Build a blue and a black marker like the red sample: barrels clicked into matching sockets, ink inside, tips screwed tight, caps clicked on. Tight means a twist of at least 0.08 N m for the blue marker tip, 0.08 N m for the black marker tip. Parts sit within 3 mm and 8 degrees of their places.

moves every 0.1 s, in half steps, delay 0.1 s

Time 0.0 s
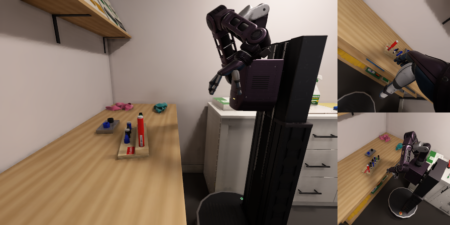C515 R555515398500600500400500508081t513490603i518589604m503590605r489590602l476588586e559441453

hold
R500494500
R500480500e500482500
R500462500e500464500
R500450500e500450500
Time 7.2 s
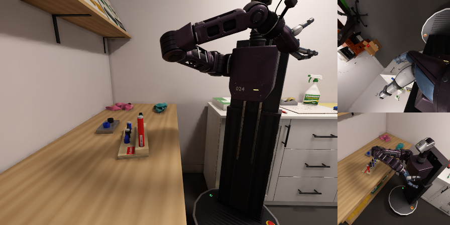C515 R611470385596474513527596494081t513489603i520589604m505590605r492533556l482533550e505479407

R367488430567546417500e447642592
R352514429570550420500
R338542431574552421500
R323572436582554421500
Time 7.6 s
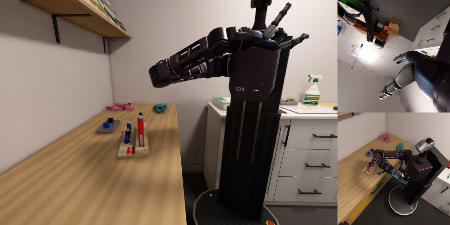C515 R585465370565433465575564515081t513489603i520589604m505590605r492533556l482533550e494505425

R300600442593558415500
R271628459605564404500
R245652487612568388500
R225668527614574371500
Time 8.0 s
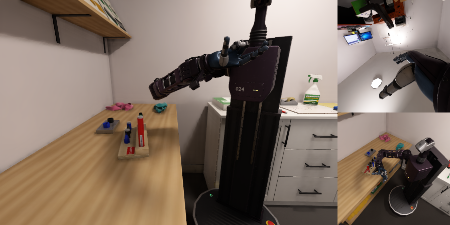C515 R545483358505452413600506502081t513489603i520589604m505590605r492533556l482533550e492521453

R227666573603582361500
R249648613587590361500e516422642
R279624644569600365500e517398619
R315590660552606377500
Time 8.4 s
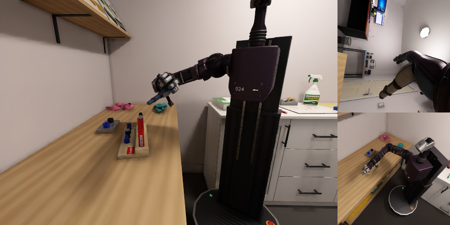C515 R491517370453540421559448438081t513489603i520589604m505590605r492533556l482533550e494514484

R349560664537610393500
R382530655526612408500
R408504636519610424500e514374515
R432486614512606438500e510378491
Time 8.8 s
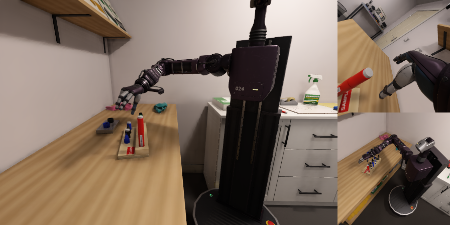C515 R460533402466590471463459416081t513489603i520589604m505590605r492533556l482533550e498490499

R452472587509600451500e508380472
R470464564506594464500e507394457
R483462543506588472500e504406446
R496462526504580481500e504416437
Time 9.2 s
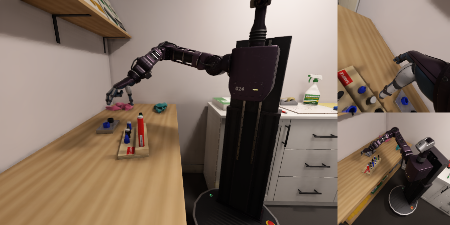C515 R450530422490599493410488459081t513489603i520589604m505590605r492533556l482533550e499468495

R504466509503570485500e503428434
R510472500502562491500e504440436
R513476493503552493500e504454437
R516482488503544497500e503464442
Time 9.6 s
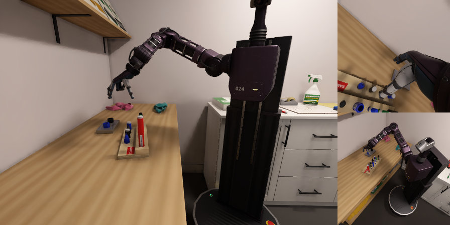C515 R451524425499600497400499506081t513489603i520589604m505590605r492533556l482533550e500454483

R518486488503536497500e503474450
R518490488502528500500
R514492491502522500500
R510494491502514500500
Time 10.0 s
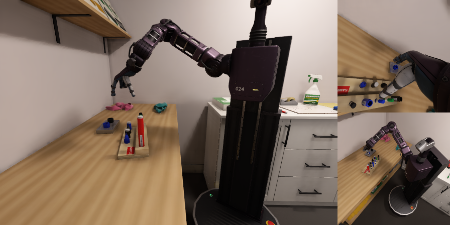C515 R454521423500600499405500532081t513489603i520589604m505590605r492533556l482533550e501448473

hold
R503498497500502500500
hold
hold
hold
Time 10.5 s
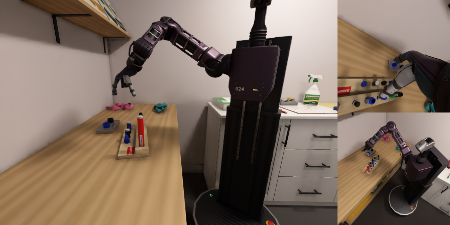C515 R455520422500600500408500538081t513489603i520589604m505590605r492533556l482533550e501447470

hold
R504500499
R506498499
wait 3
R504506501i500499501
